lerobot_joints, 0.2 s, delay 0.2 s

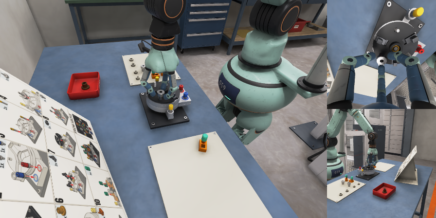R joints -14 21 113 -2 39 -161, 423 105 107, 0 0 -100, -100 7 0, 33, tips 0 -24 147, 21 12 147, -21 12 147. Torso joints 298. Base. Camera 565 538 453, -25 -69 -68, -95 30 4
{"j1.pos": -13.6, "j2.pos": 21.2, "j3.pos": 113.4, "j4.pos": -2.1, "j5.pos": 39.5, "j6.pos": -161.1, "grip.pos": 23, "thumb_x.pos": 0.0, "thumb_y.pos": -24.4, "thumb_z.pos": 146.6, "index_x.pos": 21.1, "index_y.pos": 12.4, "index_z.pos": 146.5, "middle_x.pos": -21.2, "middle_y.pos": 12.2, "middle_z.pos": 146.8, "t1.pos": 298.3, "forward.pos": 0.0, "left.pos": 0.0, "turn_left.pos": 0.0}

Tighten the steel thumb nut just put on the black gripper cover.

{"j1.pos": -13.6, "j2.pos": 21.2, "j3.pos": 113.4, "j4.pos": -2.1, "j5.pos": 39.4, "j6.pos": -161.2, "grip.pos": 16, "thumb_x.pos": 0.0, "thumb_y.pos": -19.4, "thumb_z.pos": 146.6, "index_x.pos": 17.1, "index_y.pos": 9.4, "index_z.pos": 146.5, "middle_x.pos": -16.1, "middle_y.pos": 9.2, "middle_z.pos": 146.8, "t1.pos": 298.3, "forward.pos": 0.0, "left.pos": 0.0, "turn_left.pos": 0.0}
